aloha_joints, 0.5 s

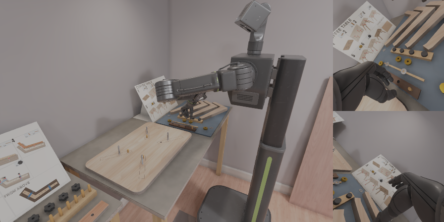R joints 84 93 -121 140 -24 -33 98, 419 -282 188, 49 15 -86, 82 25 52, 81, tips 13 -10 103, 18 89 104, 3 90 105, -11 90 102, -24 88 86. L joints 78 27 -108 125 37 -70 86, 374 -26 109, -15 2 -99, -90 42 14, 18, tips 13 -25 104, 20 -55 106, 5 -55 105, -8 -34 56, -18 -33 50. Torso joints 756. Base. Camera -43 958 605, 47 -79 -39, -86 -51 -1
[1.358, 0.474, -1.882, 2.176, 0.653, -1.216, 1.508, 0.22, 0.013, -0.025, 0.104, 0.020, -0.055, 0.106, 0.005, -0.055, 0.105, -0.008, -0.034, 0.056, -0.018, -0.033, 0.050, 1.471, 1.628, -2.115, 2.444, -0.421, -0.583, 1.705, 1.00, 0.013, -0.010, 0.103, 0.018, 0.089, 0.104, 0.003, 0.090, 0.105, -0.011, 0.090, 0.102, -0.024, 0.088, 0.086, 0.756, 0.000, 0.000, 0.000]

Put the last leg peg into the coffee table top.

[1.257, 0.370, -2.020, 2.152, 0.306, -1.250, 1.645, 0.22, 0.013, -0.024, 0.104, 0.020, -0.055, 0.106, 0.005, -0.055, 0.105, -0.008, -0.034, 0.056, -0.018, -0.033, 0.050, 1.471, 1.628, -2.114, 2.446, -0.419, -0.584, 1.703, 1.00, 0.013, -0.010, 0.103, 0.018, 0.089, 0.104, 0.003, 0.090, 0.105, -0.011, 0.090, 0.102, -0.024, 0.088, 0.086, 0.756, 0.000, 0.000, 0.000]
